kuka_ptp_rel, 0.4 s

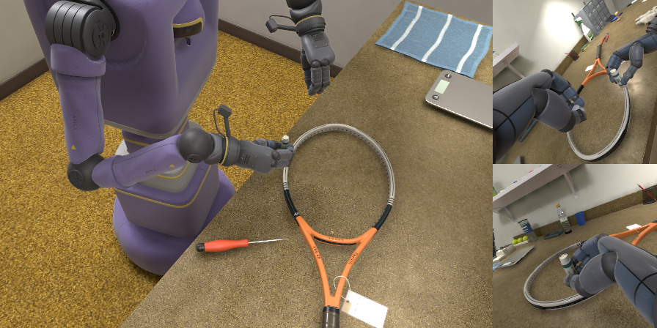R joints 4 31 3 124 41 -48 64, 506 -260 88, 44 77 -46, 88 -46 7, 8, tips 17 29 105, 26 52 106, 7 52 106. L joints 93 7 -85 84 -117 47 -147, 537 -130 168, 15 -22 -96, -59 76 -26, 4, tips 19 -29 105, 26 -48 106, 7 -48 106. Torso joints 366. Camera 606 -848 777, -19 59 -78, 95 30 0

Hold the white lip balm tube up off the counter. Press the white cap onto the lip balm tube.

R: PTP_REL {A1 8.37, A2 -1.21, A3 -10.02, A4 -4.00, A5 4.06, A6 -1.04, A7 -4.19}
R: GRIP(0.0)
L: PTP_REL {A1 -1.73, A2 -3.56, A3 -0.51, A4 -0.62, A5 -4.09, A6 -3.16, A7 1.66}
L: GRIP(0.0)
L: SET_thumb({thumb_x -1.4, thumb_y 0.1, thumb_z 1.0})
